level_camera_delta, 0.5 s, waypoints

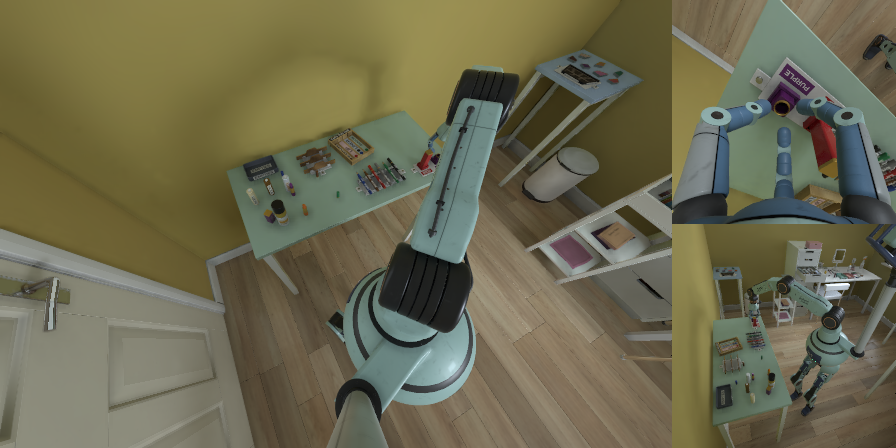R 434 688 705, 3 100 4, -83 5 -55, 35, tips 0 -25 146, 22 12 146, -23 13 146. Base. Camera 744, 0 88 47, 100 0 0

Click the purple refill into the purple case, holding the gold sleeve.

R449422485513510496485t500507498i490495496m510494496
